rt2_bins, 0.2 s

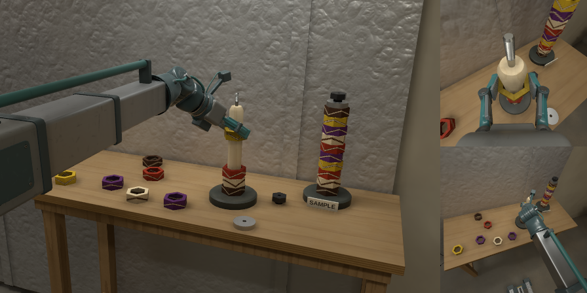R 995 -93 196, 69 -44 -57, -54 -84 0, 54. Camera -42 -410 506, 90 31 -31, 34 -94 3

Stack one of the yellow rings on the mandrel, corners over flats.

0 128 128 99 128 128 128 134
